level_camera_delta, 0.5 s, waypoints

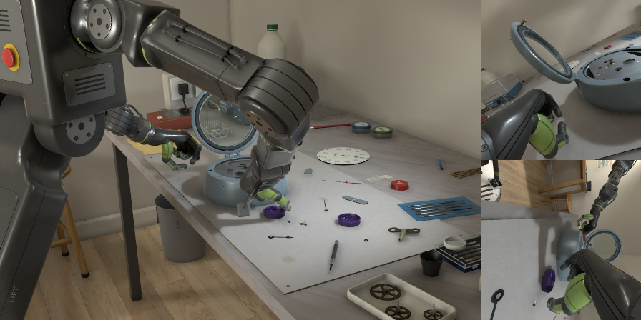R 49 521 1209, 46 74 48, -71 -1 70, 40, tips 15 9 125, 15 85 125, 6 43 74, -10 41 66, -22 39 59. L -154 528 1471, 37 93 -1, -79 31 -53, 3, tips 17 -34 107, 18 -60 107, 6 -43 74, -10 -40 66, -21 -39 59. Base. Camera 554, -1 33 94, 100 4 0

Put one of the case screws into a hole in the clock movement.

R505480496489507511499t500500500i500500500m500500500r500500500l500500500 L500500500500500500501t500500500i500500500m500500499r500500500l500500500 B500500500
